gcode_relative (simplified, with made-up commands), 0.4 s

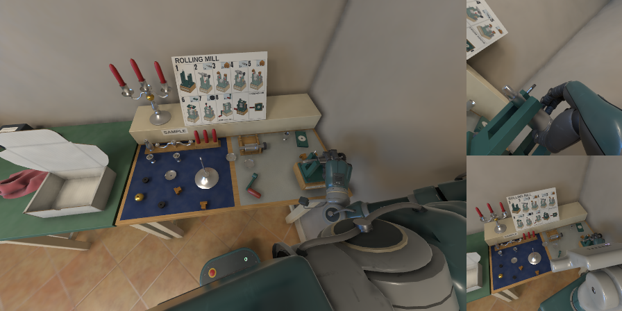R 326 -479 156, 69 -53 -49, 50 -14 85, 31, tips 15 22 124, 25 68 125, 6 68 124, -10 43 56, -22 42 51. Camera 120 -30 664, 55 -18 -82, -31 -95 0

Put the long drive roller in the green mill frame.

G91 G1 X0.0 Y-1.1 Z-35.7 A0.0 B0.0 C0.0 S16.9
M100 (thumb) -1.9 -24.2 9.9
M100 (index) 1.1 10.6 3.3
M100 (middle) 0.4 7.8 2.9
